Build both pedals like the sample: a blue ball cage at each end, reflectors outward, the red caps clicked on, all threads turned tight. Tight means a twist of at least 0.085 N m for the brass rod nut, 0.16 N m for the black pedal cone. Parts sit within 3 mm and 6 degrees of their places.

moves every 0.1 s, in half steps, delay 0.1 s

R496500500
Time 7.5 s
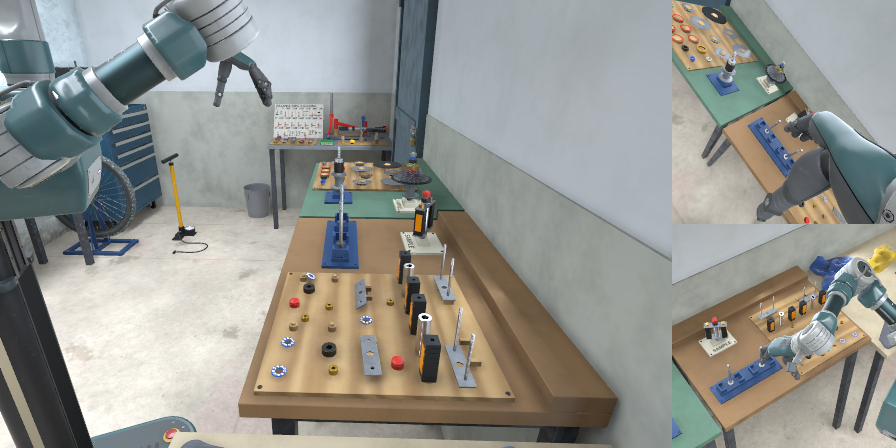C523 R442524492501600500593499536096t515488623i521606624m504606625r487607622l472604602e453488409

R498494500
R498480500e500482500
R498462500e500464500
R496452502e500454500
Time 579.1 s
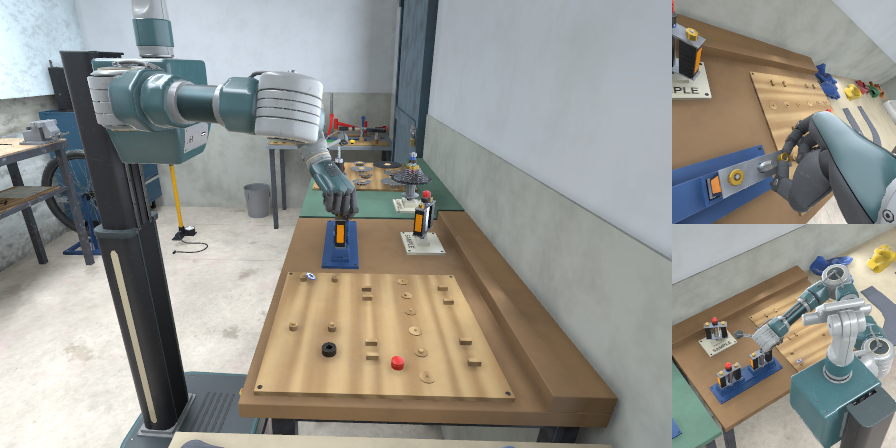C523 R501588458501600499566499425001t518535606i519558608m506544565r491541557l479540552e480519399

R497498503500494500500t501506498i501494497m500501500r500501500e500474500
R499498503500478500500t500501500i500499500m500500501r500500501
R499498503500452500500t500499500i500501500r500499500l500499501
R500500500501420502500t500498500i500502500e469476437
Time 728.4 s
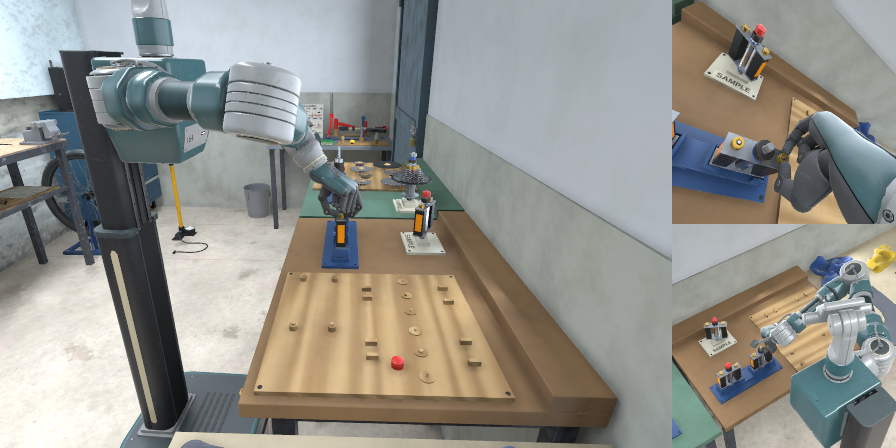C523 R502588458500600499597499475002t515535606i519559608m507545562r490543556l478542551e472517385

R497500503500522500500
R497500503500526500500
R497500503500528500500t506517489
R498500505500528500500e515506524
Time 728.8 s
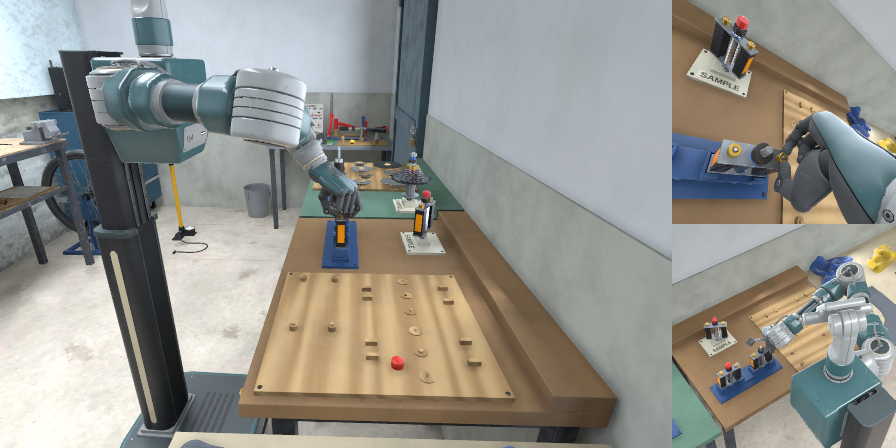C523 R502588458500600500592499460001t515535606i519558608m507545562r490543556l478542551e474518388

R498500505500528500500
R498500505498526501500
R498500505498524501500
R499500507500516500500
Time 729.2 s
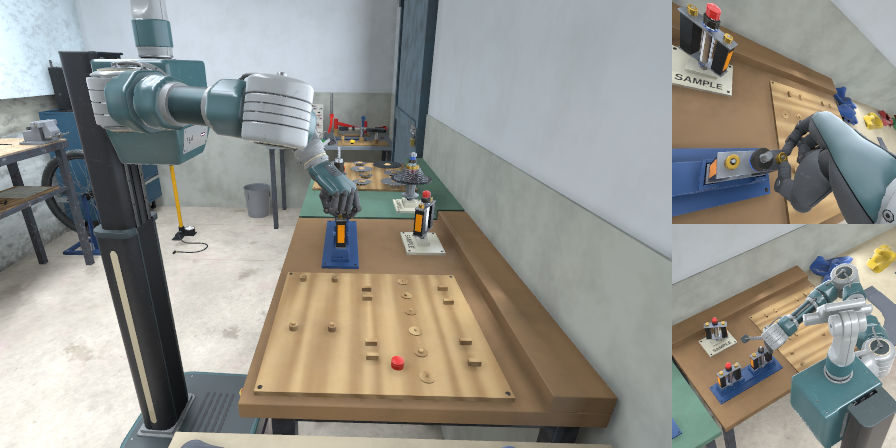C523 R502588457500600499582499443001t515535606i519558608m507545562r490543556l478542551e477520392

hold
hold
R499500503t508517490
hold
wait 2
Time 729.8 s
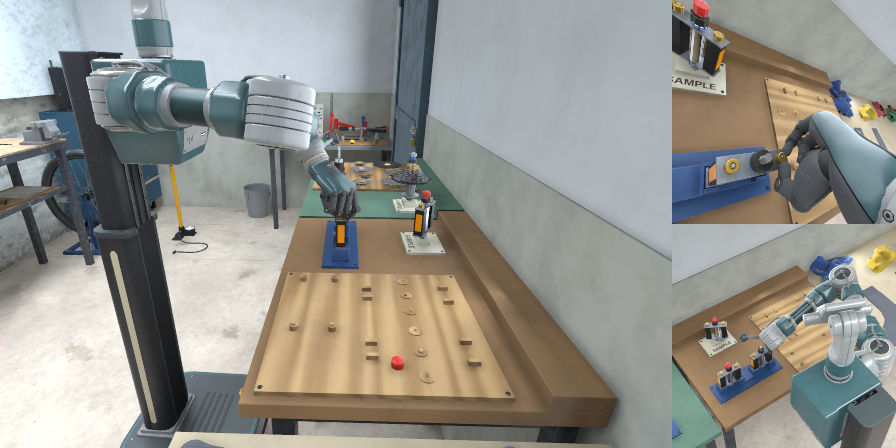C523 R501588457500600499580500439001t515536606i519558608m507545562r490543556l478542551e477521394

R501500506500502500500t507515492i503485491
Rt503506497i501493497
R501500506499502498500t500499500i501500500
Ri500501500
Rt500498500i500502500
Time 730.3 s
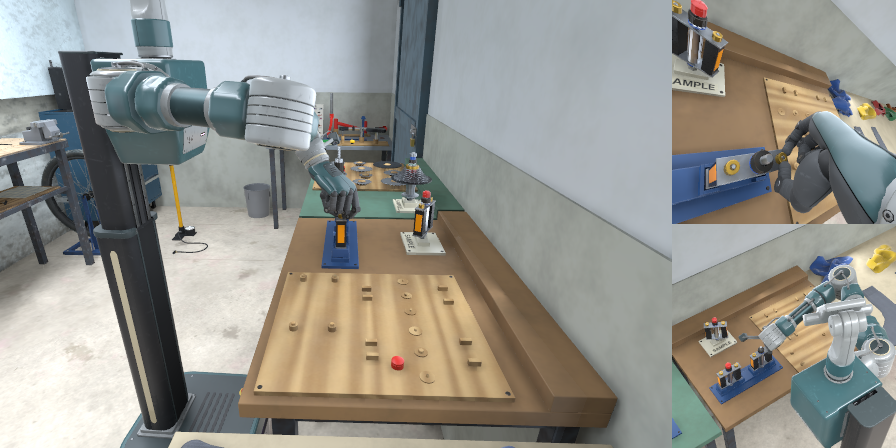C523 R502588458501600499579499438002t514535606i519558608m507545562r490543556l478542551e478521394

Rt501497500i500502500
R499500503t501497500i500503500
hold
Rt501500500m500499504r500499502l500499501
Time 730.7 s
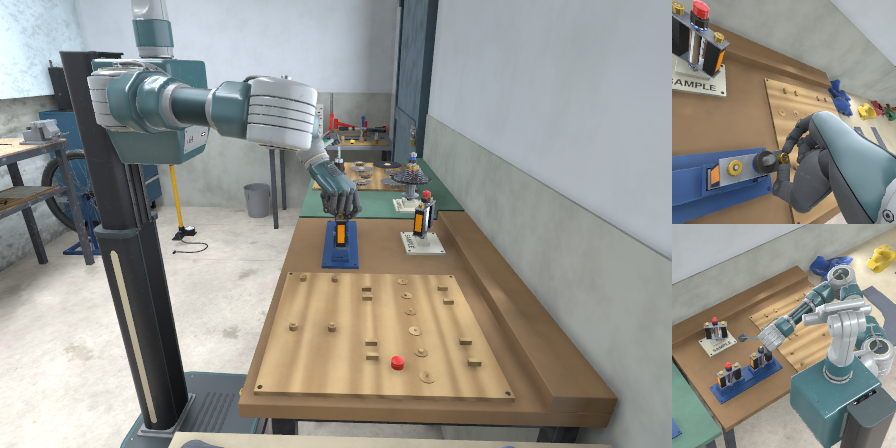C523 R502588458501600499579499438007t515531606i519562608m507545562r490543556l478542551e478521394

Rt501500500m500498507r500498506l500499503
Rt501500500m500499509r500499504l500499503
Rt501500500r500497504l501498505
Ri499500499m500500504r500498504l501499503
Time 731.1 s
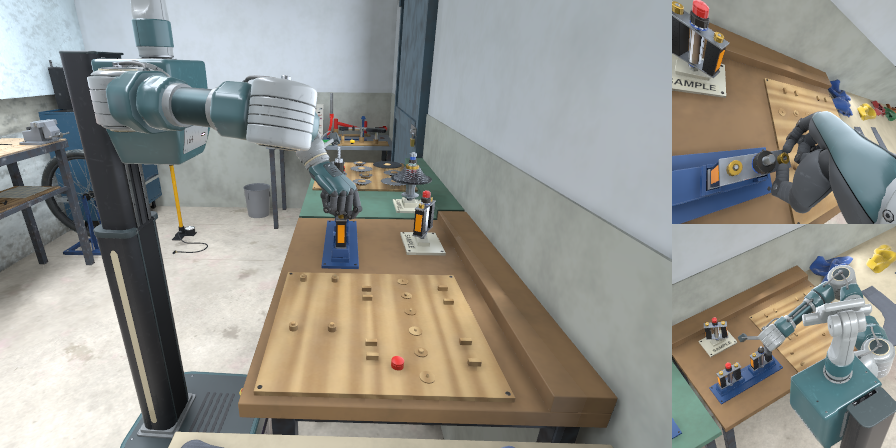C523 R502588458501600499579499438007t516531606i519562608m507543571r490542560l478540554e478521394

Rm500500502l500500503
R498496501t500497501i499503500m500500502r500500502l500500502
R498484501t500493500i499507500r500500502
R500470496500498500500l501500501
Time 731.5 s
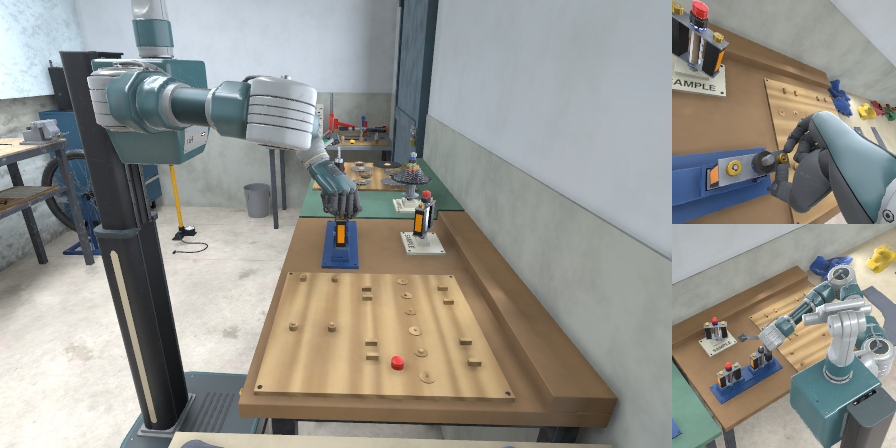C523 R502588458501600499579499438009t517530606i518564608m507543574r490539564l478539558e478521394

R503468479500494500500t500496500r500501501l501500501
R509474456500490500500r500501501
R515484432500482500500
R519492412500478500500e431482402
